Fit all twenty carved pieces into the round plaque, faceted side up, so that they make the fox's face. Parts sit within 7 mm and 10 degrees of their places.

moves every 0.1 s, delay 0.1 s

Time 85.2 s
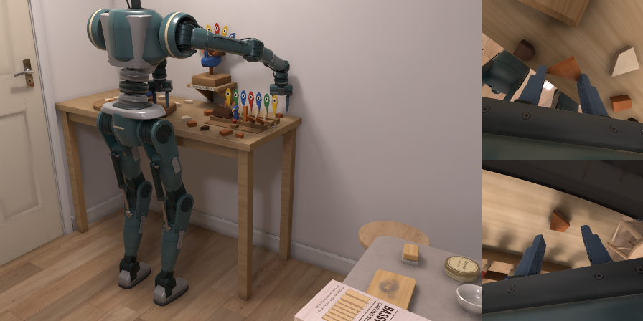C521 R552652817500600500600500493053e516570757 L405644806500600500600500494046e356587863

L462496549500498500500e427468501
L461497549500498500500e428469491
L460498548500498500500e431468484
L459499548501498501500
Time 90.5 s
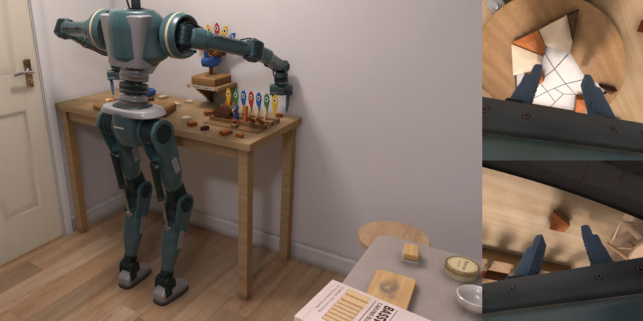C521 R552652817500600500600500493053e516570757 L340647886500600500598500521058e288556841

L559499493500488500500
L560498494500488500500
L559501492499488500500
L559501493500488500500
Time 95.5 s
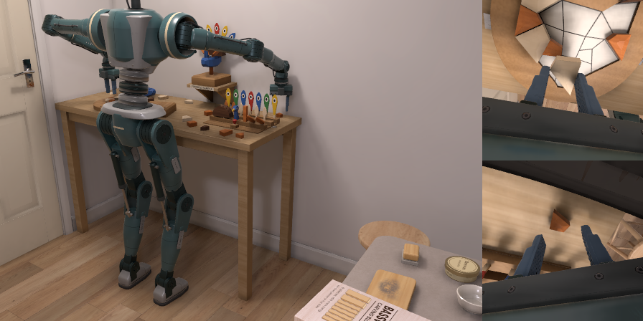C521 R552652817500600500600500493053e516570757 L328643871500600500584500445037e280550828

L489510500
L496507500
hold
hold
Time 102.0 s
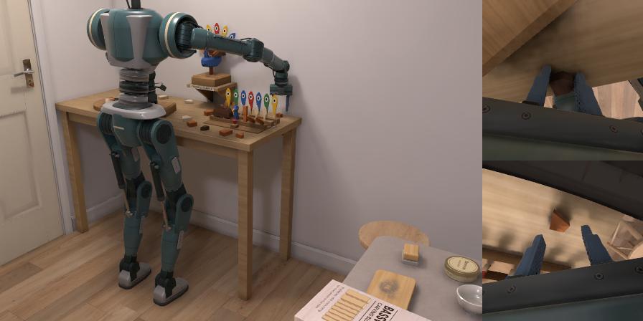C521 R552652817500600500600500493053e516570757 L392660806500600500548501412034e343590861

L499483502500501500500
L497473511500505500500
L494468521500511500500e484468514
L487471535500519500500e468455513
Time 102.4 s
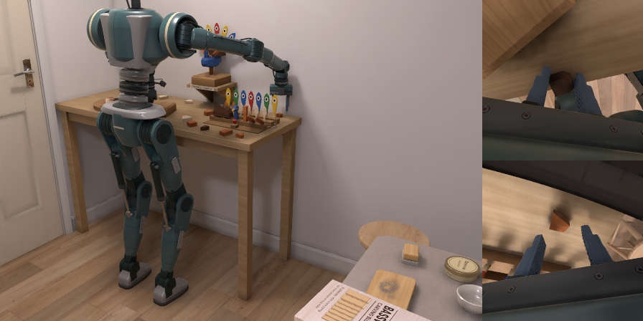C521 R552652817500600500600500493053e516570757 L392653808500600500546500411034e341586863

L481479546500525500500e453451506
L474487552500530500500
L470493552500533500500
L465496549500534500500
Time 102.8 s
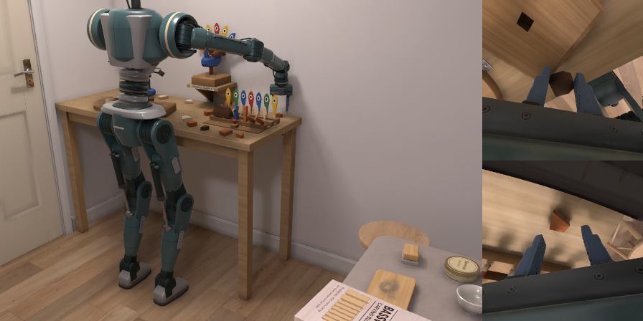C521 R552652817500600500600500493053e516570757 L384644826500600500514500401034e323567865

R500500500 L460498545500535500500
L454500540500535500500
L451500536500536500500
L447500531501535500500
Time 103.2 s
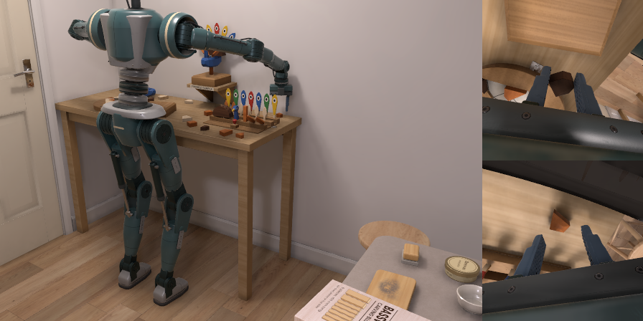C521 R552652817500600500600500493053e516570757 L368642845500600500465500406034e298557852

L445500526501535500500
L443502519501534501500e468494449
L443503515500532501500e474496453
L451507509500526500500e483497463
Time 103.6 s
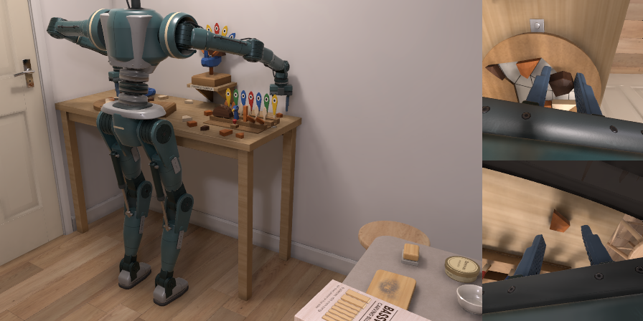C521 R552652817500600500600500493053e516570757 L345643857500600500425500434034e282554831

L461512506500520500500e490496476
L478514503500512501500
L491512501500505501500
L498507500
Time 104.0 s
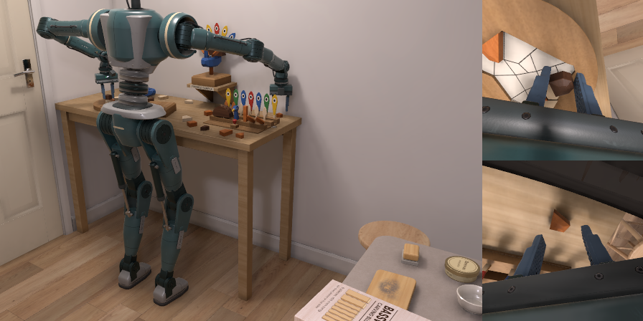C521 R552652817500600500600500493053e516570757 L328647860500600500409500458034e277553820

hold
hold
L500500500
L501502500
L501505500
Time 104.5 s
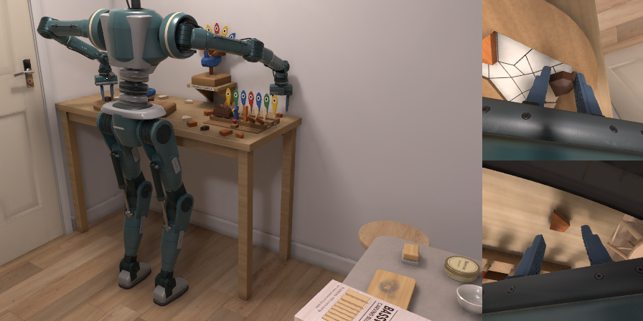C521 R552652817500600500600500493053e516570757 L327649860500600500409500459034e277553821

L501506500
L500506500
L500506499
L500505500
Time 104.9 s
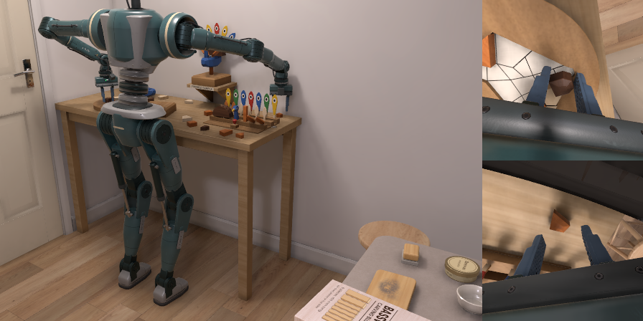C521 R552652817500600500600500493053e516570757 L328651860500600500409500459034e278553823

L500505500
L499505500
L499504500
L500504501
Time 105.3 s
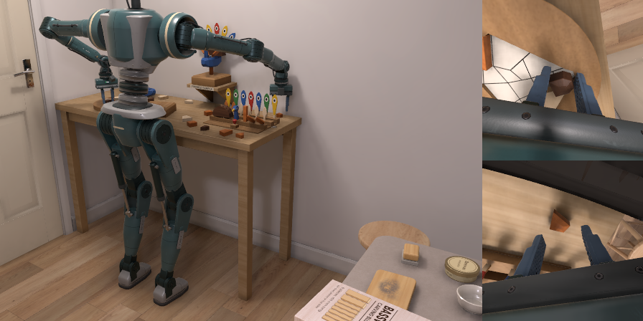C521 R552652817500600500600500493053e516570757 L327653859500600500409500459034e278553824

L500505500
L500505500
L499503499
L498502499
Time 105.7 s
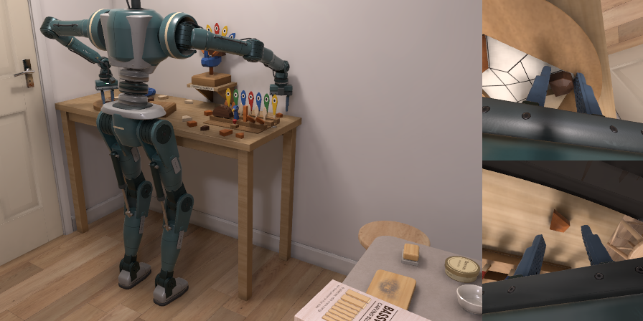C521 R552652817500600500600500493053e516570757 L327655860500600500409500459034e279553826

hold
L499500500
hold
hold
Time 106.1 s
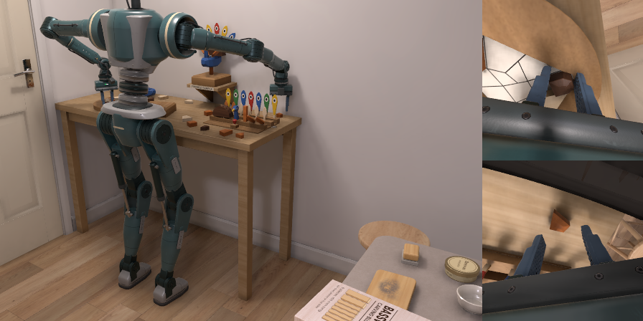C521 R552652817500600500600500493053e516570757 L327656859500600500409500459034e279553826

hold
L500500500500500500508
hold
hold
hold
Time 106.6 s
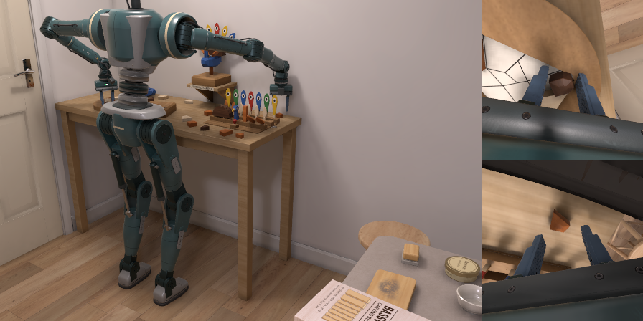C521 R552652817500600500600500493053e516570757 L327656859500600500409500459042e279553826

hold
L500497500
L500494500
L500490500
L500487500
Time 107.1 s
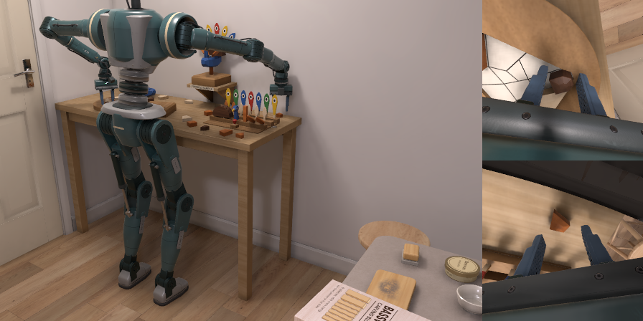C521 R552652817500600500600500493053e516570757 L327654859500600500409500459042e278553825

L501479501
L505473503500502500526e495500487
L518478511500508500500e502504505
L532487520500513500500
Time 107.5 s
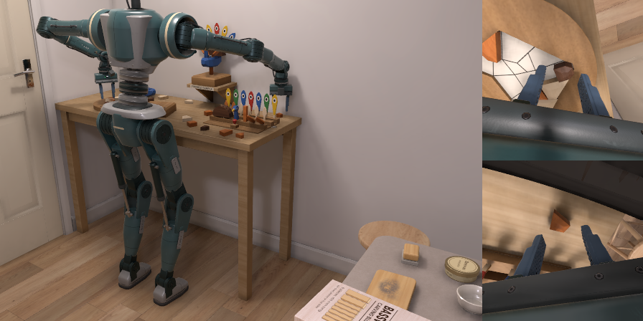C521 R552652817500600500600500493053e516570757 L328645860500600500408500461052e276552820

L545494527500517500500
L552497529500520500500
L556499528500521500500
L557500526500521500500
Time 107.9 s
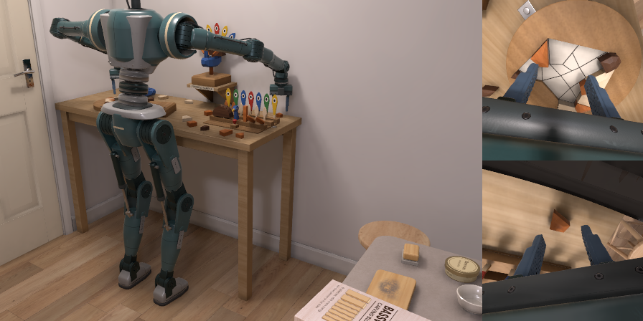C521 R552652817500600500600500493053e516570757 L348642871500600500401500487068e285555837

L557500524500522500500e547501547
L557500522500522500500
L558501521500521499500
L559503519500521499500
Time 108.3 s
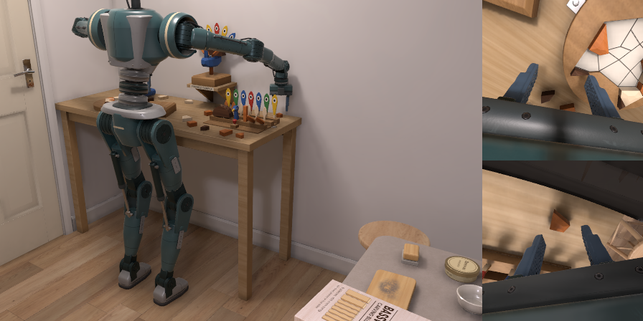C521 R552652817500600500600500493053e516570757 L373642881499600500402499518068e305556857

L560503517500521499500
L560503515500519500500
L561504513501513500500
L561506511501507500500e558506510
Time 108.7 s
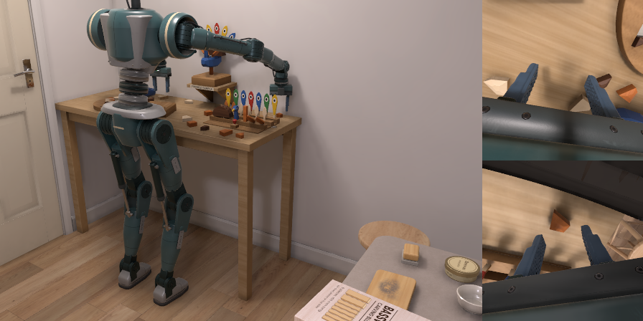C521 R552652817500600500600500493053e516570757 L398643888499600499411500545068e328558868

L561509510500503499500e560509505
L559511508
L550514505
L539515503
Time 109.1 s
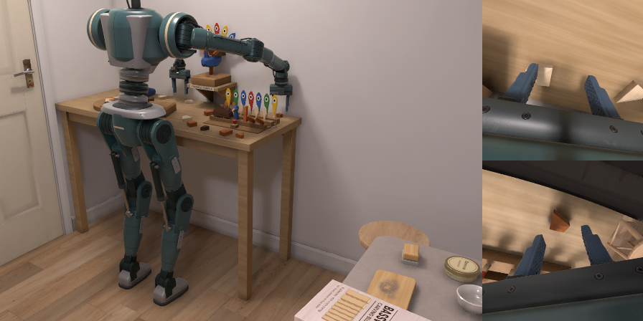C521 R552652817500600500600500493053e516570757 L423647891500600499413500549068e354562870

L524515502
L512512501
L503507501
L501502500
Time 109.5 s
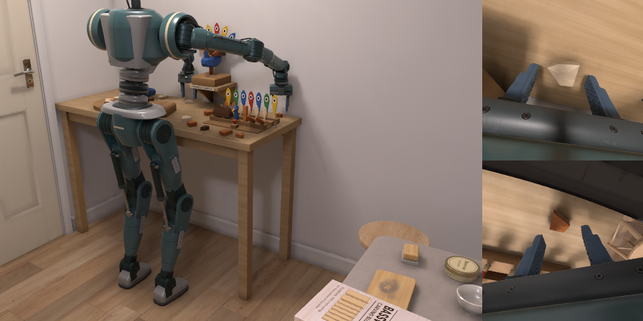C521 R552652817500600500600500493053e516570757 L432653892500600500413500549068e367568867

hold
hold
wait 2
L499505501
L499510501
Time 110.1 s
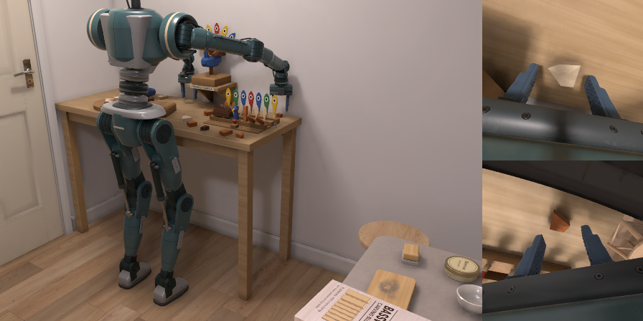C521 R552652817500600500600500493053e516570757 L432653892500600500413500549068e367568867

L499514500
L499513500
L499509499
L500505500500500500477
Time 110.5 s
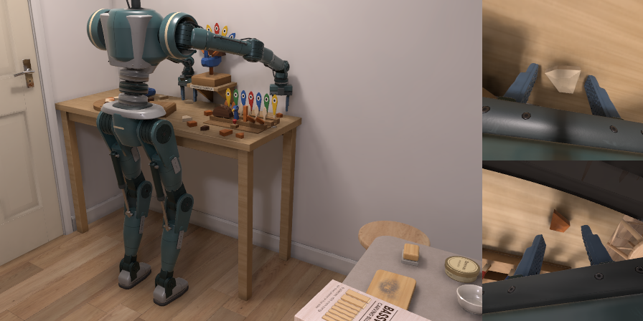C521 R552652817500600500600500493053e516570757 L432658892500600500413500549068e368571866

L500503500
hold
hold
hold
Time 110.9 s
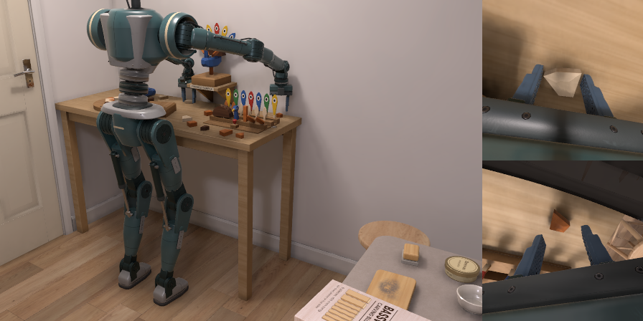C521 R552652817500600500600500493053e516570757 L432659892500600500413500549051e369572866

hold
L500498500
L500491500500499500500
L498483499500496500500
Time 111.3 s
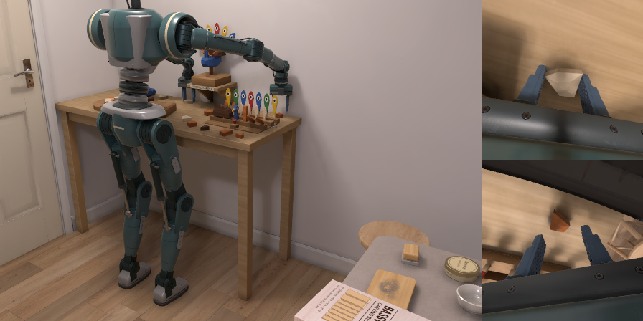C521 R552652817500600500600500493053e516570757 L432659892500600500413500549047e368572866

L490478498500487500500
L481476498500477500500
L474479497500469501500
L470484496500465501500
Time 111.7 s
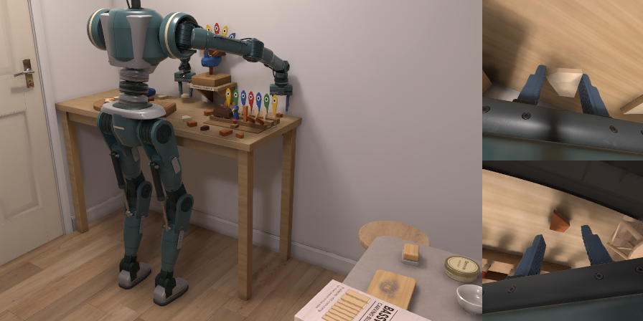C521 R552652817500600500600500493053e516570757 L426649891501600500404500527047e362566869

L469489496500463500500
L469491496500462500500e469490502
L470493496500461500500e470491500
L469495496500462501500e472491499
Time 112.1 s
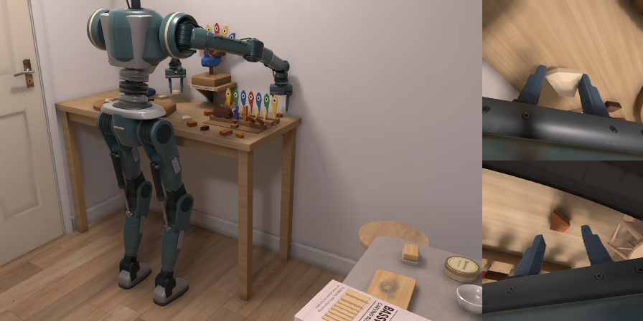C521 R552652817500600500600500493053e516570757 L413645890500600501404500473047e348561871

L469496496499462501500
L469496496499462500500
L469497496500462500500
L470498496500462500500
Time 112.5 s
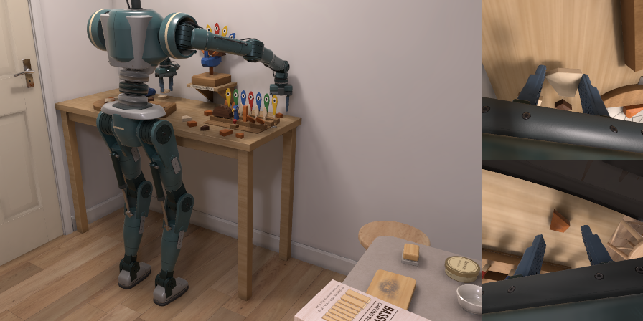C521 R552652817500600500600500493053e516570757 L400643888500600500432500427047e335558869

L470499496500462501500
L469500496500462501500
L469500496500462500500
L469500496500462500500
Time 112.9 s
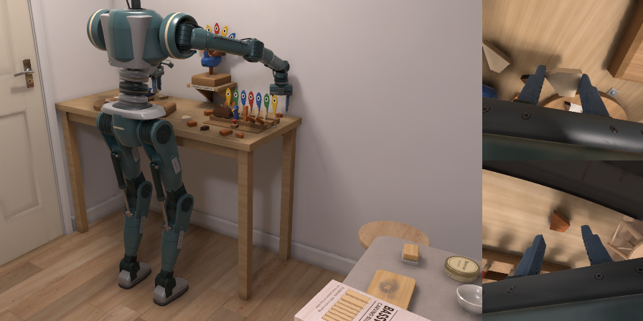C521 R552652817500600500600500493053e516570757 L387643887500600500481500402047e322558866

L469500496499462501500e475497488
L469501496499462501500e475496487
L470501496500462500500e474497485
L469502496500462500500e475500484
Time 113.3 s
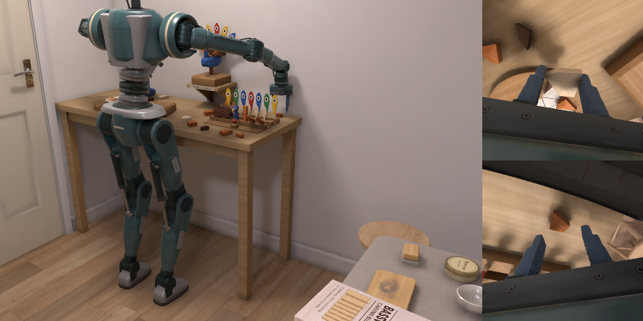C521 R552652817500600500600500493053e516570757 L374643885500600500536500407047e311557861

L470503496500463501500e477500484
L470505496500464501500e480499485
L474507497500468500500
L479509497500473500500
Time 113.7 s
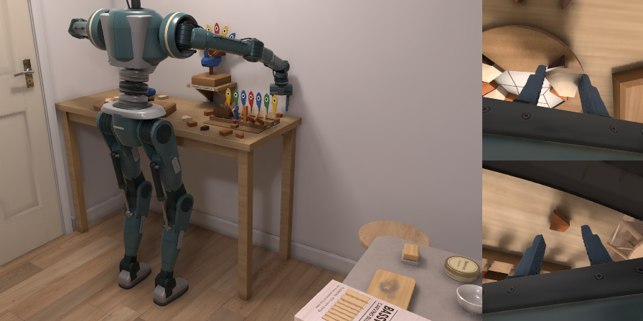C521 R552652817500600500600500493053e516570757 L361644883500600500578500438047e301557854

L486511498500482500500
L493510499500490500500
L496507500
hold
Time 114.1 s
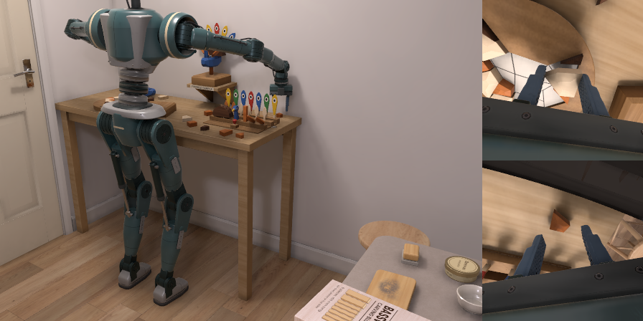C521 R552652817500600500600500493053e516570757 L356649883500600500591500458047e298557851

L500500500
hold
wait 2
R500501500500501500500 L500501500
R499503500500502500500 L501502500
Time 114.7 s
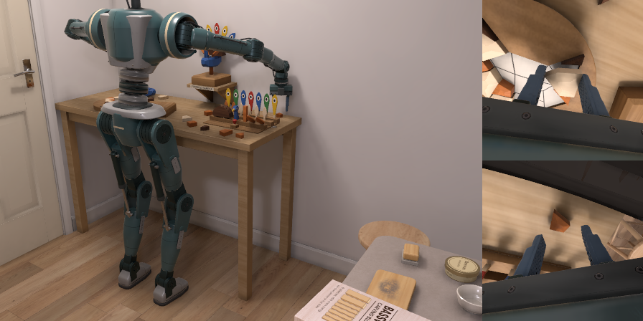C521 R552652817500600500600500493053e516570757 L356649883500600500591500457047e298557851

R499506500500502500500 L501504500
R499506500500502500500 L501504500
R499506500500502500500 L501504499
R499503501 L501504499
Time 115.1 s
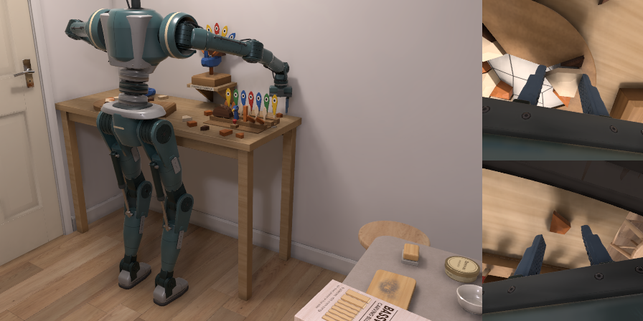C521 R552654817500600500599500490053e515571758 L356650883500600500591500457047e298558852

L501505500
L500505500
L499505500
L499504500
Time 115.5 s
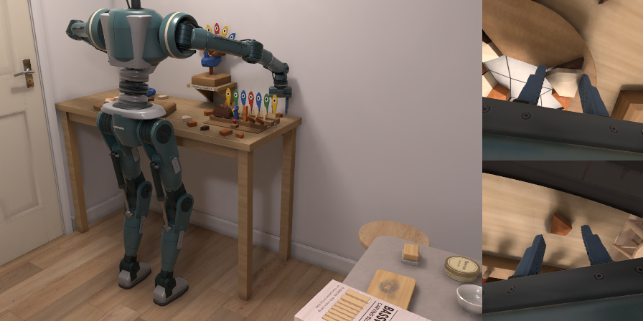C521 R552655818500600500599500489053e515572758 L356652883500600500590500457047e299558852

L500503500
R500501500 L500503500
R500503500 L500503500
R499505500 L500503500
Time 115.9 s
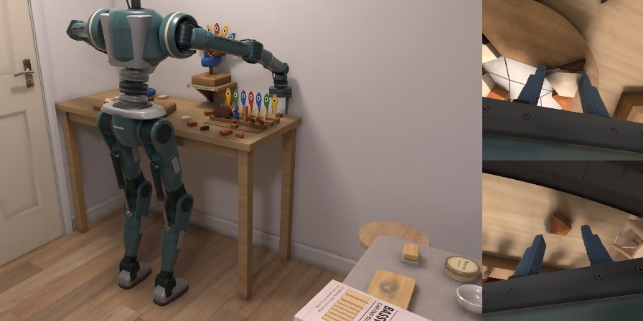C521 R552655818500600500599500489053e515572758 L356654882500600500590500457047e300559853

R500506500500501500500 L500502500
R500506500 L500502500
R499506500 L500502500
R499505500 L500502500
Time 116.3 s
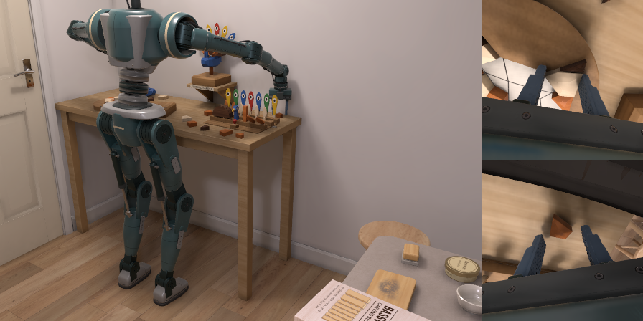C521 R552657818500600500599500488053e514573759 L356655883500600500591500457047e300559853

R500504500 L500502500
hold
hold
hold
R500500500500500500476 L500500500500500500508
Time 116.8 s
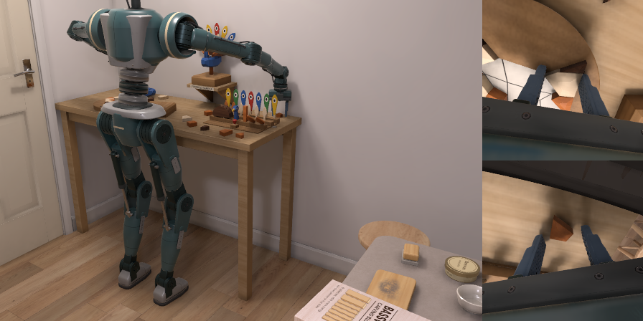C521 R551659818500600500599500488053e513574760 L356656883500600500590500457047e300559853

hold
hold
hold
hold
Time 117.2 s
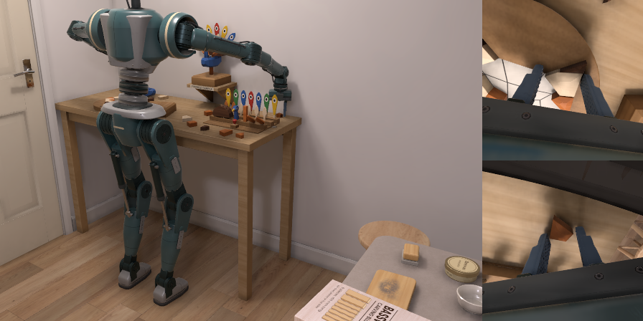C521 R551659818500600500599500488033e513574760 L356656883500600500590500457055e300559853

hold
R499497500 L501499500
R498492499500499500500 L501497500
R493484498500496500500 L500493500
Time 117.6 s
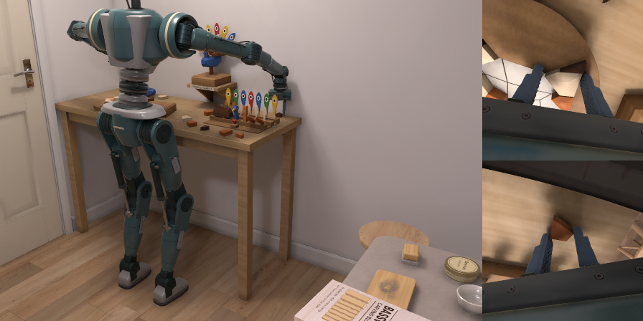C521 R551658818500600500599500489031e514574760 L357655883500600500590500457055e300559853

R483474495500488500500 L499489500
R473465492500481500500 L500480500
R468459490500474500500 L501464500500501500500
R465456489500470501500 L504449498500505500500
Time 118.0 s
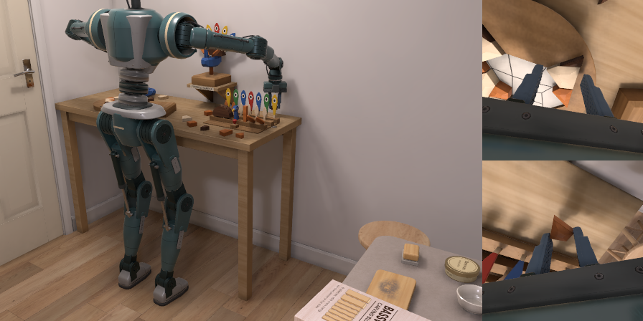C521 R543646815501600500600499509031e519567750 L357649882500600500590500457055e298558852

R464455489500468501500 L507442496500509500500
R464457488499466501500 L511441494500514500500
R463461487499465501500 L515442493500519501500
R462467486500465501500e503483481 L520443490500525501500
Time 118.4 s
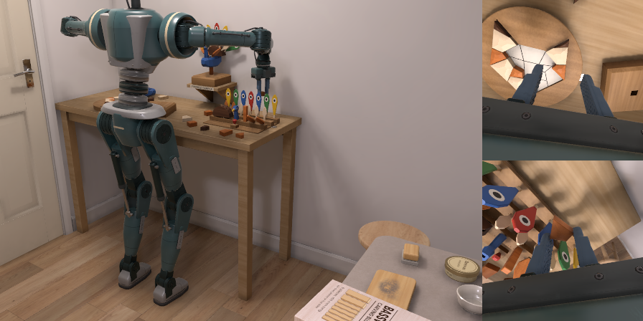C521 R529627812501600502585498553031e522557738 L360624881500600500583500444055e294554847

R454475476497465502500e502489488 L524445486500531500500e511488511
R458481478499465501500e501493484 L526451484500534500500e515484513
R459495479499465501500e500497485 L530458486499537500500e520485517
R460505479500465501500 L530466486499537501500e523489518
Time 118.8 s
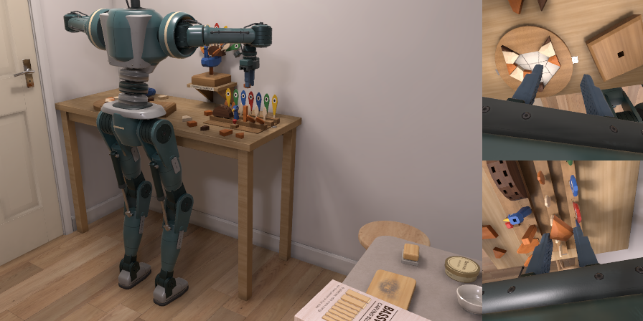C521 R511618803501600500548499588031e523552731 L370602875500600501550501413055e297549851

R460511480500466501500 L530470485499537500500e525489518
R464517482500469501500 L530474485500537500500e524486516
R470520487500473500500 L530477485500537500500
R478518492500479500500 L530481485500537500500
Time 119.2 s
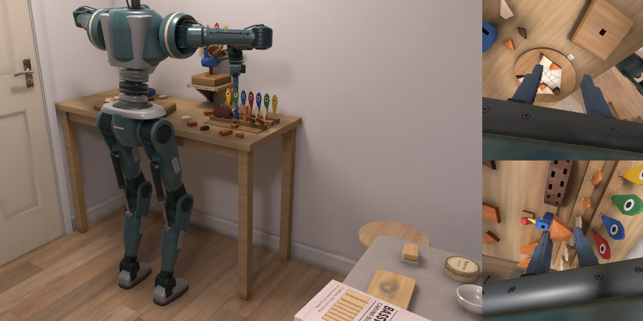C521 R496624795500600500502500600031e523554727 L383589868500600501497501400055e307544858

R486513495499487501500 L530484485499537500500
R492508497500493501500 L530486485499537500500
R497504499500497500500 L530487485500537500500
L530489485500537499500
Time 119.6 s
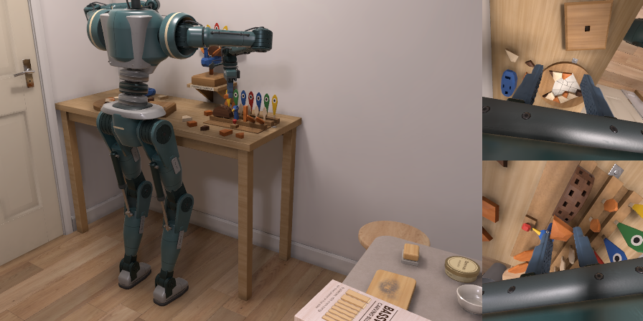C521 R490629794500600500484500599031e523556728 L396583862499600500446500416055e320539864

L529491485499537499500e530492508
L529493486499537500500e532492507
L530494485500537500500e533494506
R500500500 L530496485500537500500e533497505
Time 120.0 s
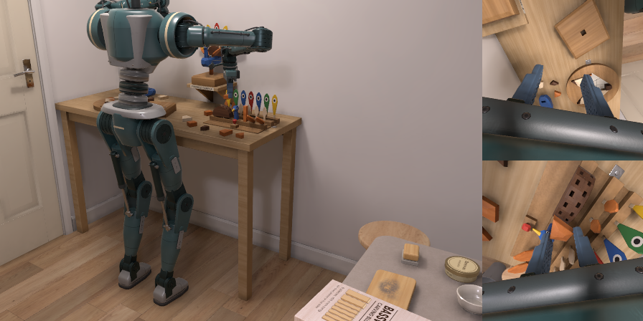C521 R490629794500600500484500599031e523556728 L408579855500600500410500457055e333536868

L530497485500537499500e533498503
L530498485500537499500e533499502
L529498485500537500500e533500501
L530499485500538500500e535499499
